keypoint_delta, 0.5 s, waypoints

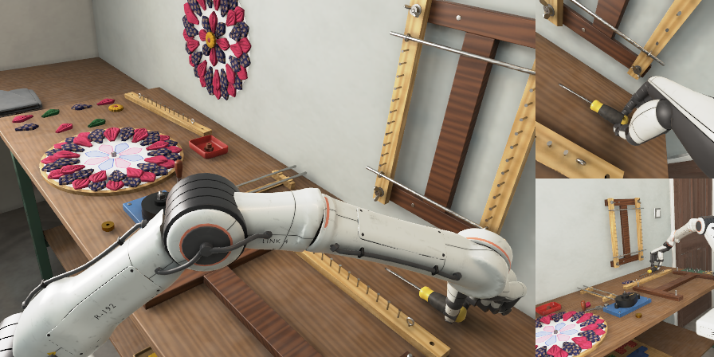R 420 693 696, 0 99 14, 74 -9 67, 8, tips 26 46 177, 22 87 179, 9 64 90, -15 61 80, -31 59 73. Base. Camera 1524, 3 50 86, 100 -5 0

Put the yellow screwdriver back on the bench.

R526507484508490557497486544t501512497i501487496m500500499r500501499l501500500
